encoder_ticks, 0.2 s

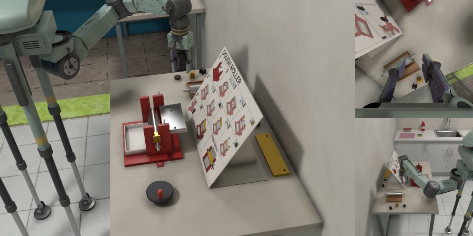R joints -48 108 75 103 -111 -100 -115, 689 -54 153, 0 0 -100, -83 56 0, 41. Torso joints 606. Base. Camera 532 -1299 889, 8 78 -62, 99 -14 -5
1500,3276,2902,3215,783,911,745,41,606,0,0,2048

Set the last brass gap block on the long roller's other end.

1451,3255,2931,3190,814,925,732,41,606,0,0,2048
